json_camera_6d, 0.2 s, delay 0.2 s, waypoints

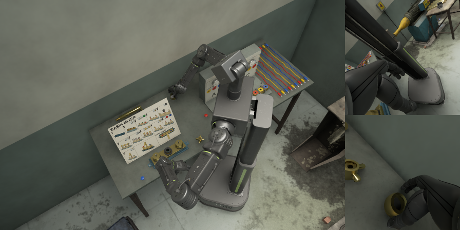R 5 -152 2043, 8 52 85, -59 -66 46, 69, tips 13 -1 104, 20 81 106, 5 80 105, -9 34 55, -18 33 50. L 58 340 1609, 8 52 85, -96 27 -7, 62, tips 13 -2 105, 20 -77 106, 5 -77 106, -8 -34 55, -18 -33 50. Base. Camera 1692, -8 -52 -85
{"right": {"position": [0.005, -0.152, 2.043], "rotation": [-0.803, 0.538, -0.257, -0.591, -0.662, 0.462], "gripper": 0.069, "thumb": [0.013, -0.001, 0.104], "index": [0.020, 0.081, 0.106], "middle": [0.005, 0.080, 0.105], "ring": [-0.009, 0.034, 0.055], "little": [-0.018, 0.033, 0.050]}, "left": {"position": [0.058, 0.340, 1.609], "rotation": [0.269, 0.811, -0.519, -0.960, 0.271, -0.074], "gripper": 0.062, "thumb": [0.013, -0.002, 0.105], "index": [0.020, -0.077, 0.106], "middle": [0.005, -0.077, 0.106], "ring": [-0.008, -0.034, 0.055], "little": [-0.018, -0.033, 0.050]}, "base": [0.000, 0.000, 0.000]}

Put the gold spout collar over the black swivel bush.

{"right": {"position": [0.006, -0.144, 2.057], "rotation": [-0.804, 0.536, -0.258, -0.590, -0.663, 0.461], "gripper": 0.053, "thumb": [0.013, 0.009, 0.104], "index": [0.020, 0.074, 0.106], "middle": [0.005, 0.072, 0.105], "ring": [-0.009, 0.034, 0.055], "little": [-0.018, 0.033, 0.049]}, "left": {"position": [0.058, 0.341, 1.609], "rotation": [0.265, 0.809, -0.524, -0.961, 0.264, -0.078], "gripper": 0.063, "thumb": [0.013, -0.002, 0.105], "index": [0.020, -0.077, 0.105], "middle": [0.005, -0.077, 0.106], "ring": [-0.008, -0.034, 0.054], "little": [-0.018, -0.033, 0.050]}, "base": [0.000, 0.000, 0.000]}
